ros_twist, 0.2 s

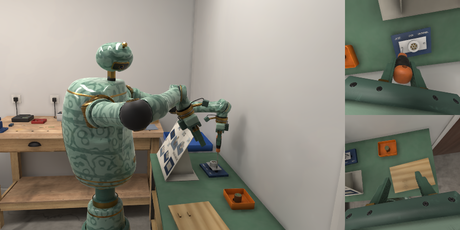R 438 -201 354, 46 12 -88, 25 -97 0, 59. L 590 265 202, -4 2 -100, 19 98 1, 32. Base. Camera 343 -1260 686, -2 98 -21, 100 2 4

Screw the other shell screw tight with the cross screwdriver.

right_twist: {linear: {x: 0.000, y: 0.000, z: 0.000}, angular: {x: 0.00, y: 0.00, z: 0.00}}
right_gripper: {position: 0.059}
left_twist: {linear: {x: 0.000, y: -0.001, z: 0.007}, angular: {x: 0.00, y: 0.02, z: -2.06}}
left_gripper: {position: 0.000}
cmd_vel: {linear: {x: 0.000, y: 0.000}, angular: {z: 0.00}}
